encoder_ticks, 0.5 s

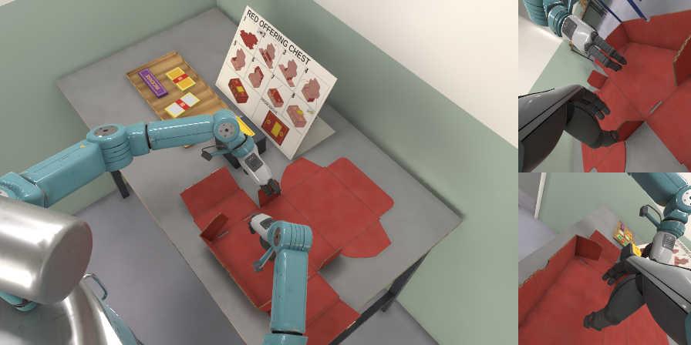R joints 62 14 -54 77 69 -72 -33, 529 -2 99, 0 -1 -100, 19 98 -1, 75, tips 15 2 125, 21 92 125, 4 92 125. L joints 75 24 -65 56 93 -61 -75, 639 129 108, 29 1 -96, -1 100 0, 34, tips 15 -22 124, 21 -71 125, 4 -72 125. Torso joints 293. Base. Camera 207 -404 1173, 35 45 -83, 78 -62 -1
2750,2210,1436,2930,2830,1227,1669,75,15,2,125,21,92,125,4,92,125,2899,2320,1308,2689,3104,1355,1197,34,15,-22,124,21,-71,125,4,-72,125,293,0,0,2048

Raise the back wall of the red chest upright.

2707,2174,1418,2846,2817,1295,1589,84,15,-3,125,21,96,125,4,96,125,2898,2321,1308,2692,3102,1358,1199,34,15,-22,124,21,-71,125,4,-72,125,293,0,0,2048
